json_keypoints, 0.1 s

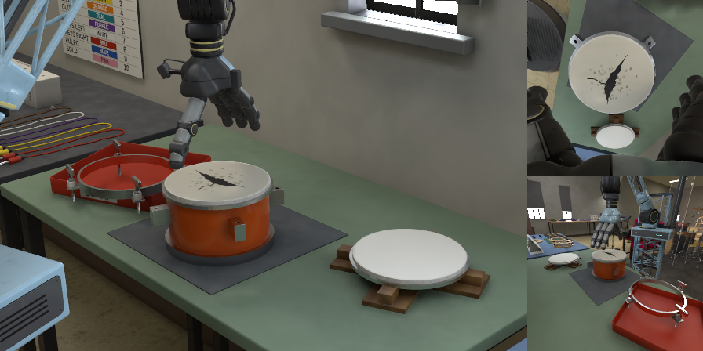R 705 11 996, 1 1 -100, 100 7 1, 152, tips 0 -119 156, 30 117 161, 0 119 160, -30 117 161. Camera -557 -877 1555, 79 49 -37, 51 -86 -3
{"arm": {"points": [703.8, 10.8, 1116.2, 618.8, 5.4, 995.5, 790.6, 17.5, 996.9], "thumb": [0.0, -119.4, 156.1], "index": [30.3, 116.9, 160.9], "middle": [0.0, 118.8, 160.3], "ring": [-30.3, 117.0, 160.8]}}

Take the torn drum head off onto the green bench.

{"arm": {"points": [700.8, 0.3, 1116.0, 615.4, -5.5, 995.7, 787.3, 6.6, 996.4], "thumb": [0.0, -119.3, 155.8], "index": [30.3, 118.8, 160.5], "ring": [-30.3, 118.8, 160.5]}}
